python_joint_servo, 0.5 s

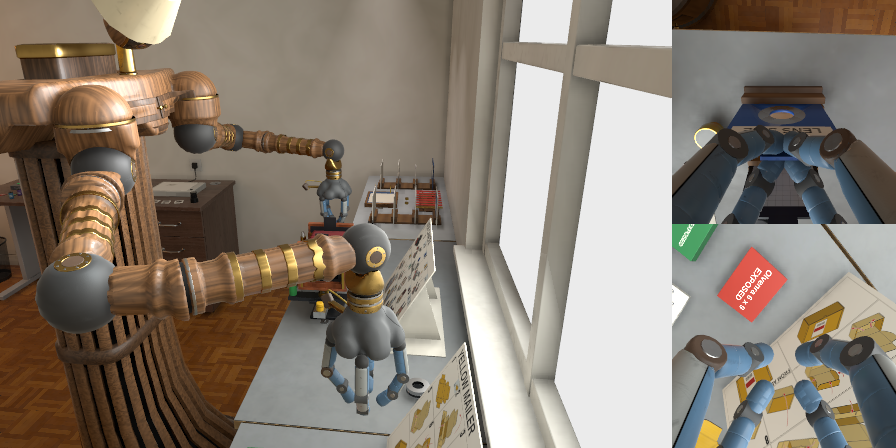R joints 69 81 -90 100 81 -92 32, 657 -459 240, 0 0 -100, 100 -1 0, 36, tips 0 -28 179, 28 0 179, 0 28 179, -28 0 179. L joints 102 79 -99 115 76 -87 -29, 443 613 174, 0 0 -100, -72 69 0, 2, tips 0 10 178, 10 0 178, -2 -12 177, -13 -2 177. Torso joints 388. Base. Camera 724 -1199 835, -14 93 -34, 99 14 -2
right.servo_j([1.201, 1.420, -1.567, 1.749, 1.417, -1.598, 0.552])
right.gripper.move(0.036)
right.move_thumb(0.000, -0.028, 0.179)
right.move_index(0.028, 0.000, 0.179)
right.move_middle(0.000, 0.028, 0.179)
right.move_ring(-0.028, 0.000, 0.179)
left.servo_j([1.776, 1.372, -1.727, 2.011, 1.320, -1.514, -0.507])
left.gripper.move(0.002)
left.move_thumb(0.000, 0.010, 0.178)
left.move_index(0.010, 0.000, 0.178)
left.move_middle(-0.002, -0.012, 0.177)
left.move_ring(-0.013, -0.002, 0.177)
torso.move(0.388)
base.move(0.000, 0.000, 0.000)

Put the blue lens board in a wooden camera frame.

right.move_index(0.029, 0.000, 0.179)
left.servo_j([1.771, 1.444, -1.652, 2.054, 1.416, -1.556, -0.558])
left.gripper.move(0.000)
left.move_thumb(0.000, -0.013, 0.164)
left.move_index(-0.019, 0.001, 0.157)
left.move_middle(0.004, 0.017, 0.157)
left.move_ring(0.015, 0.003, 0.158)
